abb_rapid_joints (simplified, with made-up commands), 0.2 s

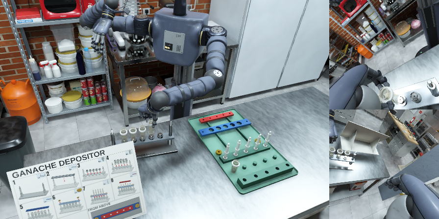R joints 87 73 -44 137 -92 103 -120, 379 -271 402, 0 0 -100, 100 0 0, 96, tips 15 -12 123, 21 106 124, 4 106 125, -13 107 122, -28 104 102. L joints 75 17 -68 51 105 -97 -92, 582 82 176, 0 0 -100, 60 80 0, 27, tips 15 -24 124, 24 -66 126, 6 -67 125, -10 -43 56, -22 -42 51. Torso joints 830. Base. Camera 1364 475 914, -74 -31 -60, -40 92 2
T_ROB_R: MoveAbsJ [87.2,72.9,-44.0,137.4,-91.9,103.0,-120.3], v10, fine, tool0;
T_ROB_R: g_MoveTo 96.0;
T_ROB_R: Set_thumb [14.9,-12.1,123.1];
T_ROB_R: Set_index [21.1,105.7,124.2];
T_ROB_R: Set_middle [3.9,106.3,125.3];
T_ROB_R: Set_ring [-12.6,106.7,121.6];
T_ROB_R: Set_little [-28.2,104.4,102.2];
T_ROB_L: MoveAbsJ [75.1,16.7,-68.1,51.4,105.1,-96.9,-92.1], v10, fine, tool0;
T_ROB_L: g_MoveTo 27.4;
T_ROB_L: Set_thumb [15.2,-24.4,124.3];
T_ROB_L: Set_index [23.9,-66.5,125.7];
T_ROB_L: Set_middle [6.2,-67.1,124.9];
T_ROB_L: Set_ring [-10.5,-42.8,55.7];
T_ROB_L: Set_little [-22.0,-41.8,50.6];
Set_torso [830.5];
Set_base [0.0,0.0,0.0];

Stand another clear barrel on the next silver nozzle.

T_ROB_R: MoveAbsJ [87.2,72.9,-44.0,137.3,-91.9,103.0,-120.3], v10, fine, tool0;
T_ROB_R: Set_thumb [14.9,-12.0,123.1];
T_ROB_L: MoveAbsJ [74.8,15.7,-68.4,49.3,104.9,-97.5,-92.7], v50, fine, tool0;
T_ROB_L: g_MoveTo 12.6;
T_ROB_L: Set_thumb [16.3,-37.7,121.4];
T_ROB_L: Set_index [22.6,-58.6,123.6];
T_ROB_L: Set_middle [6.2,-61.3,123.0];
T_ROB_L: Set_ring [-10.7,-43.1,55.6];
T_ROB_L: Set_little [-21.3,-40.9,51.3];
